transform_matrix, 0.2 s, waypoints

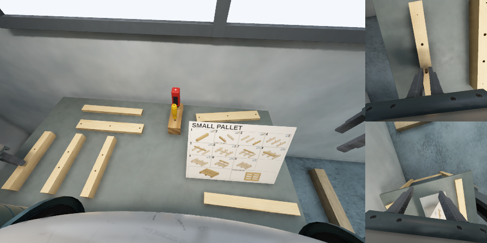R 424 -541 279, 0 0 -100, -91 40 0, 76. L 295 801 69, 0 0 -100, 0 -100 0, 16. Base. Head 5 54. Camera 126 7 725, 59 5 -81, 9 -100 0
right matrix: -0.405 -0.914 0.003 0.424 -0.914 0.405 -0.001 -0.541 -0.001 -0.003 -1.000 0.279; gripper: 0.076
left matrix: 1.000 0.000 0.001 0.295 0.000 -1.000 0.002 0.801 0.001 -0.002 -1.000 0.069; gripper: 0.016
base: 0.000 0.000 0.000
head: 0.087 0.939

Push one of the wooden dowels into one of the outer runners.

right matrix: -0.405 -0.914 0.003 0.423 -0.914 0.405 0.001 -0.542 -0.002 -0.002 -1.000 0.279
left matrix: 1.000 0.000 0.002 0.294 0.000 -1.000 0.000 0.800 0.002 0.000 -1.000 0.079; gripper: 0.021
